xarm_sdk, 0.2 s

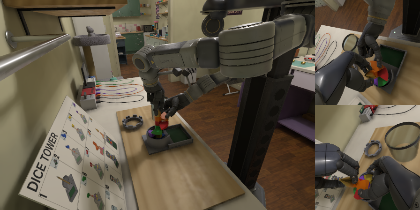R 421 -26 129, 78 47 -42, 33 -87 -36, 36, tips 16 12 125, 15 81 126, 6 43 74, -10 40 66, -21 39 59. L 451 -3 167, 15 21 -97, 54 80 26, 19, tips 15 -29 124, 24 -63 125, 6 -63 125, -11 -43 56, -22 -42 51. Base. Camera 628 560 502, -27 -85 -46, -95 32 -4
right.set_servo_cartesian([421.3, -26.0, 128.8, -139.5, -56.5, -14.6])
right.set_gripper_position(315)
right.move_thumb(16.5, 11.7, 125.0)
right.move_index(14.7, 81.2, 125.9)
right.move_middle(6.4, 43.4, 74.1)
right.move_ring(-9.7, 40.1, 65.7)
right.move_little(-21.4, 38.8, 59.4)
left.set_servo_cartesian([451.2, -3.0, 167.1, 165.2, 0.1, 145.8])
left.set_gripper_position(166)
left.move_thumb(14.8, -28.9, 124.2)
left.move_index(24.0, -62.7, 125.2)
left.move_middle(6.0, -62.7, 125.3)
left.move_ring(-10.5, -42.6, 55.6)
left.move_little(-22.0, -41.7, 50.7)
base.move(0.0, 0.0, 0.0)

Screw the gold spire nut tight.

right.set_servo_cartesian([421.7, -27.0, 120.3, -141.9, -56.3, -12.8])
right.set_gripper_position(181)
right.move_thumb(2.5, 23.7, 122.0)
right.move_middle(6.4, 43.4, 74.2)
right.move_ring(-9.7, 40.1, 65.6)
right.move_little(-21.2, 38.9, 58.5)
left.set_servo_cartesian([450.0, -1.6, 166.6, 165.2, 0.1, 118.3])
left.set_gripper_position(34)
left.move_thumb(14.8, -41.9, 121.2)
left.move_index(22.2, -54.9, 123.3)
left.move_middle(6.1, -54.6, 122.2)
left.move_ring(-10.8, -42.9, 55.3)
left.move_little(-21.2, -40.9, 51.4)
base.move(0.1, 0.1, 0.0)
